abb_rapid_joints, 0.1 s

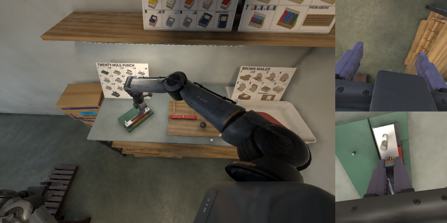R joints 81 24 -114 41 -65 16 33, 626 -326 84, 0 2 -100, -98 18 0, 15. L joints 34 6 -4 74 21 -110 14, 604 303 151, 0 0 -100, 58 -82 0, 94. Torso joints 572. Base. Camera 200 -57 811, 30 -44 -85, -82 -57 0
T_ROB_R: MoveAbsJ [81.4,23.5,-113.7,41.0,-65.0,15.5,33.1], vmax, fine, tool0;
T_ROB_R: g_MoveTo 15.4;
T_ROB_L: MoveAbsJ [34.4,6.2,-3.5,74.1,21.2,-109.6,14.4], vmax, fine, tool0;
T_ROB_L: g_MoveTo 94.0;
Set_torso [572.0];
Set_base [0.0,0.0,0.0];

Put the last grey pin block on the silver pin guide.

T_ROB_R: MoveAbsJ [80.8,22.8,-114.0,39.6,-64.5,16.0,32.7], vmax, fine, tool0;
T_ROB_R: g_MoveTo 0.4;
